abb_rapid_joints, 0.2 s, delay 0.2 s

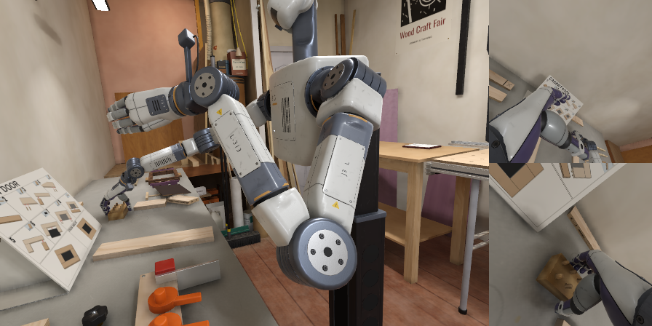R joints 61 39 -68 43 47 -40 9, 729 -487 23, 1 -34 -94, 100 1 1, 78, tips 15 0 125, 21 93 126, 4 93 126, -13 92 122, -28 92 108. L joints 32 26 -16 136 40 -67 110, 506 55 428, 26 -96 -4, -95 -26 15, 96, tips 15 12 123, 21 -106 124, 4 -106 125, -13 -107 122, -28 -104 102. Torso joints 784. Base. Camera 428 682 386, -24 -95 -18, -96 26 -8
T_ROB_R: MoveAbsJ [60.8,39.2,-68.0,42.8,46.7,-39.5,8.9], vmax, fine, tool0;
T_ROB_R: g_MoveTo 78.0;
T_ROB_R: Set_thumb [15.0,-0.1,124.7];
T_ROB_R: Set_index [20.5,93.4,125.7];
T_ROB_R: Set_middle [3.7,92.6,125.9];
T_ROB_R: Set_ring [-12.7,92.4,121.8];
T_ROB_R: Set_little [-27.7,91.7,107.8];
T_ROB_L: MoveAbsJ [32.4,25.9,-16.0,136.2,39.5,-66.5,109.5], vmax, fine, tool0;
T_ROB_L: g_MoveTo 96.0;
T_ROB_L: Set_thumb [15.0,12.0,123.1];
T_ROB_L: Set_index [21.1,-105.7,124.2];
T_ROB_L: Set_middle [4.0,-106.2,125.3];
T_ROB_L: Set_ring [-12.6,-106.9,121.5];
T_ROB_L: Set_little [-28.1,-104.4,102.2];
Set_torso [784.5];
Set_base [0.0,0.0,0.0];

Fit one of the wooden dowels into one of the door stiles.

T_ROB_R: MoveAbsJ [61.9,41.1,-68.3,46.4,46.8,-42.0,9.8], vmax, fine, tool0;
T_ROB_R: g_MoveTo 79.4;
T_ROB_R: Set_thumb [14.9,-0.3,124.6];
T_ROB_R: Set_index [20.5,94.4,125.6];
T_ROB_R: Set_middle [3.7,93.7,125.9];
T_ROB_R: Set_ring [-12.7,94.4,121.6];
T_ROB_R: Set_little [-27.5,93.8,107.1];
T_ROB_L: MoveAbsJ [32.3,25.9,-16.0,136.4,39.5,-66.5,109.5], vmax, fine, tool0;
Set_base [0.0,0.2,0.0];
